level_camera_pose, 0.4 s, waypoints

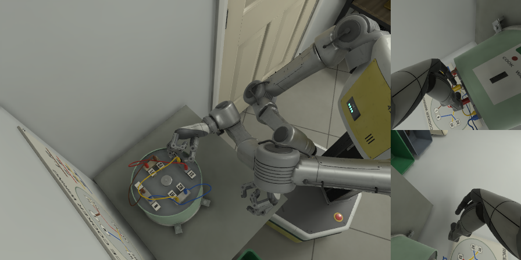R 133 868 184, -82 49 -29, 33 0 -94, 13, tips 16 30 122, 18 71 123, 7 47 80, -11 43 71. L -76 891 329, -31 13 -94, 95 3 -31, 10, tips 17 -32 122, 18 -70 124, 7 -47 80, -11 -43 71. Base. Camera 1820, -2 90 45, 100 2 0
R533717296418549471533500406013t500500500i500500500m500500500r500500500 L481723332469513406595503469010t500500500i500500500m500500500r500500500 B500500500

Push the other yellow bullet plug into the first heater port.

R533717296418549471533500406012 L481723332469513406595503469000t501492501i501509500m500500499
